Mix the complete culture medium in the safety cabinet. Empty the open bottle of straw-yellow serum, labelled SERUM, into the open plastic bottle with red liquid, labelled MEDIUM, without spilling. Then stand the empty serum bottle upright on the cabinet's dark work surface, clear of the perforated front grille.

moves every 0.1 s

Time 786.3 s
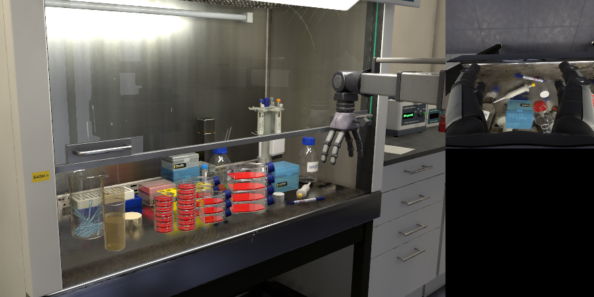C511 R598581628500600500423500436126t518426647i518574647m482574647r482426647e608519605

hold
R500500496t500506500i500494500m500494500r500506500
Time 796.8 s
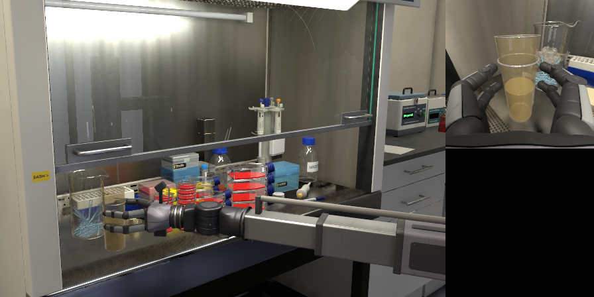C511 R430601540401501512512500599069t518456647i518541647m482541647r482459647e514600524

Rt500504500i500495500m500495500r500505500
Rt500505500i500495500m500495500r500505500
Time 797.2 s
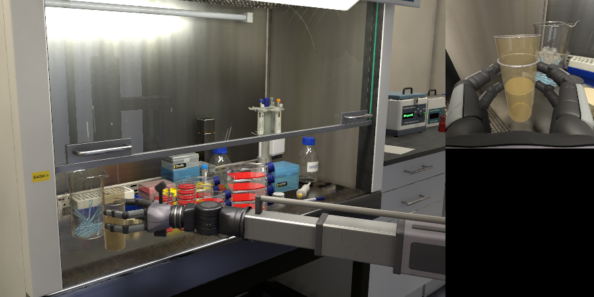C511 R430601541401501512512500599057t518462647i518535647m482535647r482465647e514600524

Rt500505500i500494500m500494500r500505500
Rt500506500i500500499m500499500r500501500
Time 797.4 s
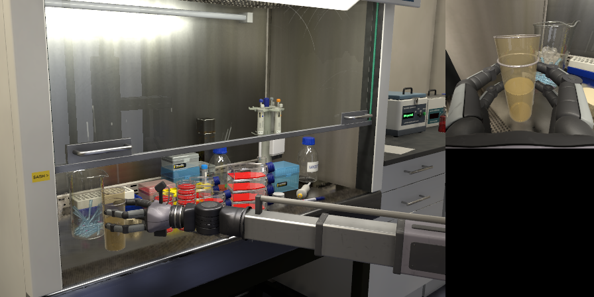C511 R430601541401501512512500599052t518465647i518533647m482533647r482466647e514600524

Rt500503499i500495499m500495499r500505499
Rt500508498i500486497m500486497r500514497
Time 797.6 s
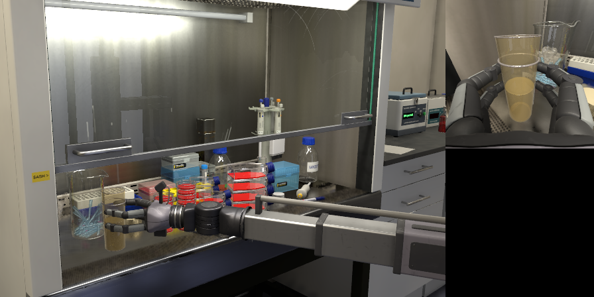C511 R430601541401501512512500599052t518466647i518534647m482533647r482467647e514600524

Rt500514496i500477494m500477493r500522494
Rt500516496i500476493m500476493r500524493
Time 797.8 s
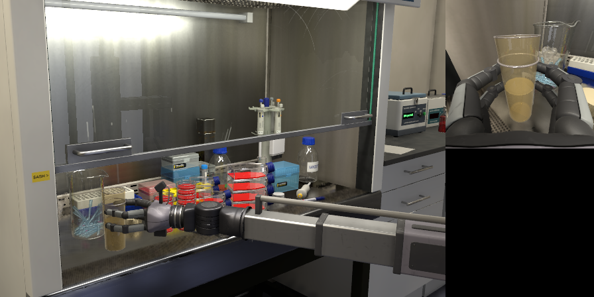C511 R430601541401501512512500599049t518467647i518532647m482531647r482468647e514600524

hold
hold
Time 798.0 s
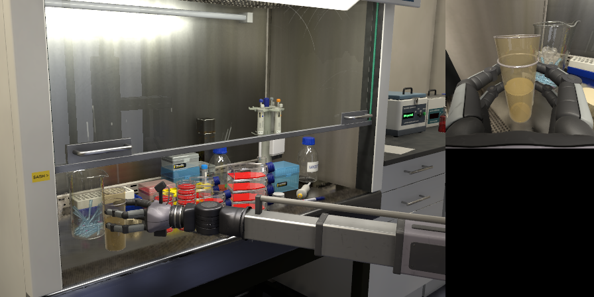C511 R430601541401501512512500599048t518467646i518531646m482531646r482468646e514600524

R500495500e500496499
R500487500e500487499
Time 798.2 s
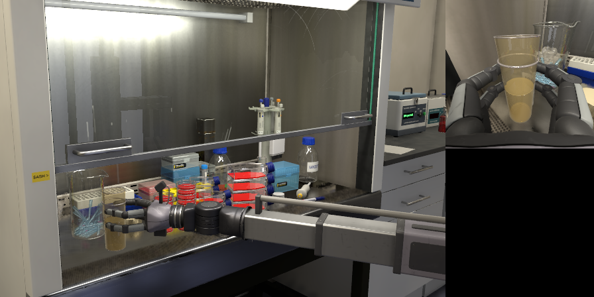C511 R430600541401501512512500599048t518467646i518531646m482531646r482468646e514600524

R501479500e500481500
R501475500e500478500
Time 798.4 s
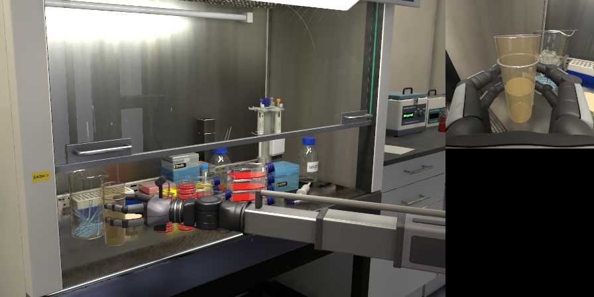C511 R430596541401500512512500599048t518467646i518531646m482531646r482468646e514595524

R500476500e500478500
R500481500e500481500
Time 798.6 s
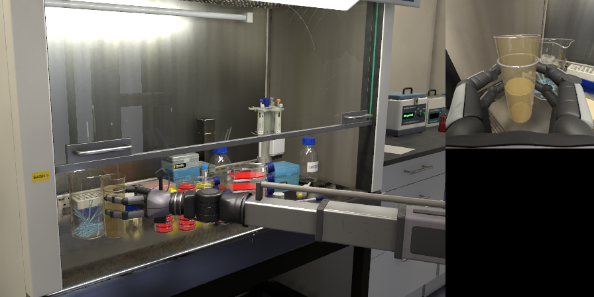C511 R430591541401500512512500599048t518467646i518531646m482531646r482468646e514590524

R500491500
hold
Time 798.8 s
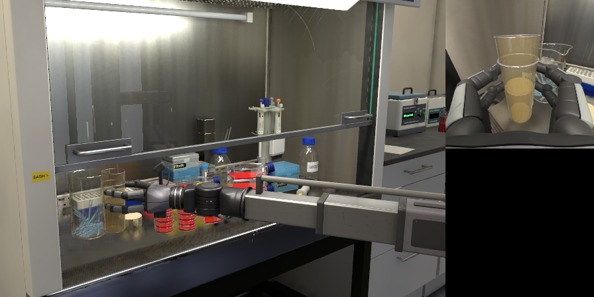C511 R430588541401501512512500599048t518467646i518531646m482531646r482468646e514588524

hold
hold
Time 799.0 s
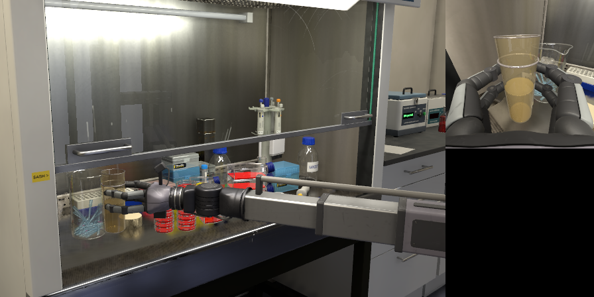C511 R430588541401500512512500599048t518467646i518531646m482531646r482468646e514588524

hold
R505499499500501500500
